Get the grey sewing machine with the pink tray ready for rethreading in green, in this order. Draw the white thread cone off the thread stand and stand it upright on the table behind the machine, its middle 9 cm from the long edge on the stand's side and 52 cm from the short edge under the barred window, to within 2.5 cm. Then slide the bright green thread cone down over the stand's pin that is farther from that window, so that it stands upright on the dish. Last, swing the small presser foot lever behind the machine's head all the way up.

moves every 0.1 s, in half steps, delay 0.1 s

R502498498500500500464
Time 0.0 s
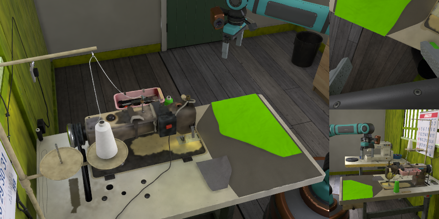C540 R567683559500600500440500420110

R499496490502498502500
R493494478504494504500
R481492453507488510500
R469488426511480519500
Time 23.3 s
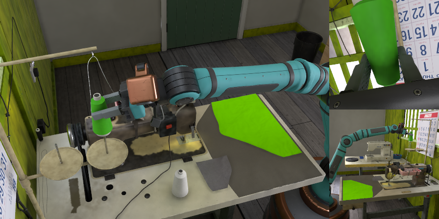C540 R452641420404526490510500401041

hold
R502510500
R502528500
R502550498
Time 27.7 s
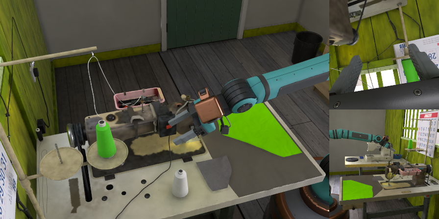C540 R506687444417554487516500401074

R603582581504500476500
R597590582504500476500
R587596584503502480500
R581600585503504482500
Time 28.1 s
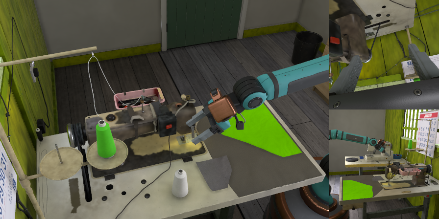C540 R521700456424564487516500401074

R571604587503506484500
R563608586503508484500
R551614587503510486500
R543616587503512490500
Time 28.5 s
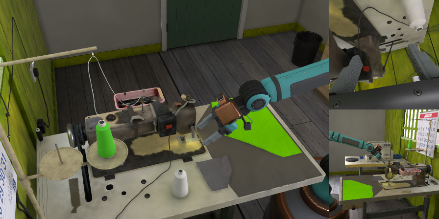C540 R530715468429570490514500401074

R533616584501514492500
R525612580500514494500
R518596567500512496500
R513574553502510496500
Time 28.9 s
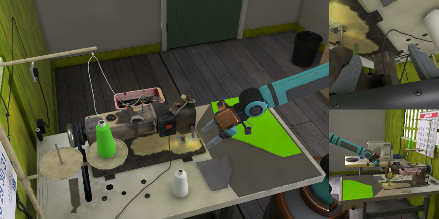C540 R536735482432573495507500400074

R510548535
hold
R503508508500502500500
hold
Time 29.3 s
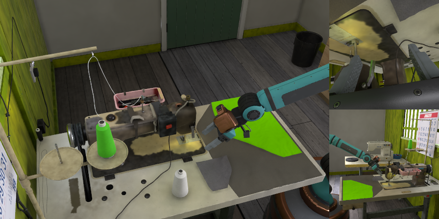C540 R537743488433574498504500400074

R502498502
hold
hold
R494502500
R482506499
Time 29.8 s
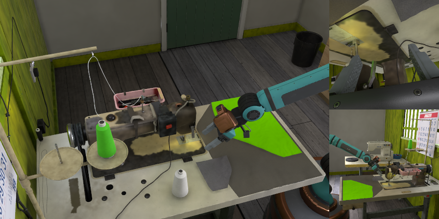C540 R537743488433574498503500400074

R466514498
R452522499
R448522497
R454518493
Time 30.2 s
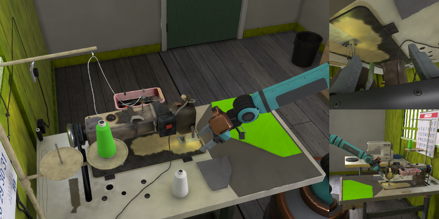C540 R532746488433574498503500400074

R471508486500498500500
R489494481500496500500
R501484478
R508476476500496502500
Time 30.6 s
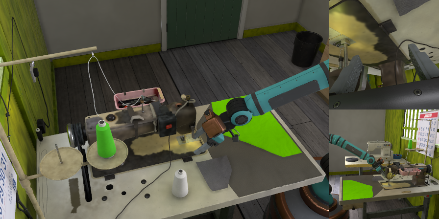C540 R527748486434575497504500400075

R509472477500496502500
R509468479
R507468482500496500500
R505468488
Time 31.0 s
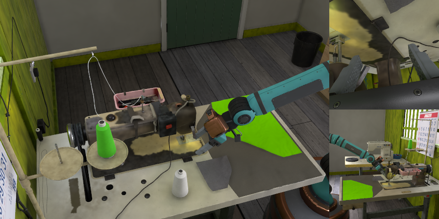C540 R528744482433574496506500400075

R504470492
R502472494
R502478496
R502484498
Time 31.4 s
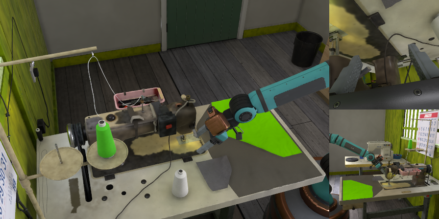C540 R529740481434575496506500400075

hold
hold
hold
R512496501
R526496502
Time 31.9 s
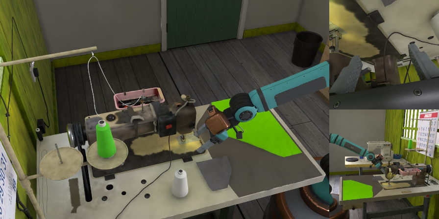C540 R529739481434575495507500400075

R548496503500498498500
R566496502500498494535
R582490503501500484500
R592482500502500476500
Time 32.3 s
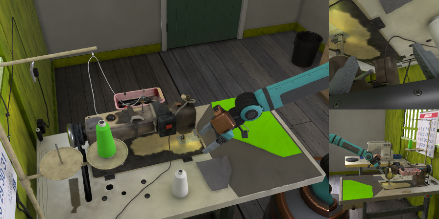C540 R535739481435576495507500400098

R592474500504500470500
R588470498504500468500
R572472499502500472500
R554478497501500478500
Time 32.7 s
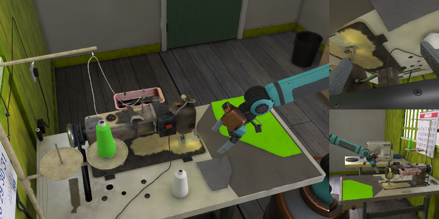C540 R547736481445583496507500400109

R534486500501500486500
hold
hold
hold
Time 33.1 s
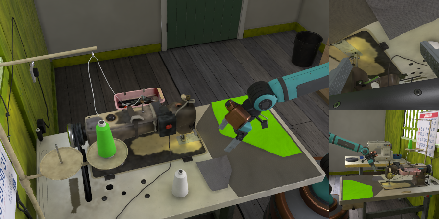C540 R554733481453588497507500400109

hold
hold
hold
R502498498
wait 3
R500498500
hold
hold
R502498500
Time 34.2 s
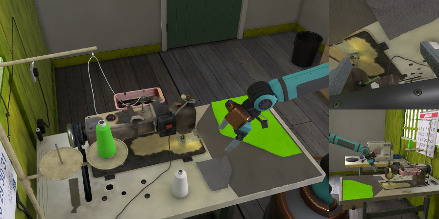C540 R554734481453588497507500400109

hold
hold
hold
hold
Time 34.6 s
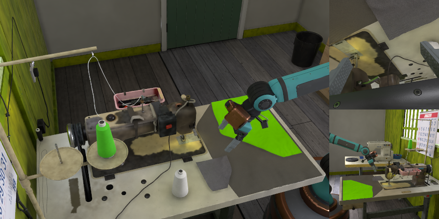C540 R554734481453588497507500400109

hold
hold
hold
hold
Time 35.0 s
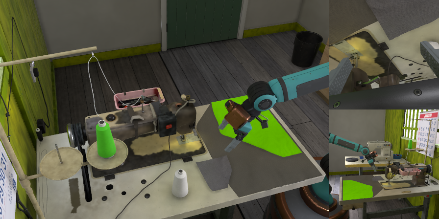C540 R554734481453588497507500400109

done
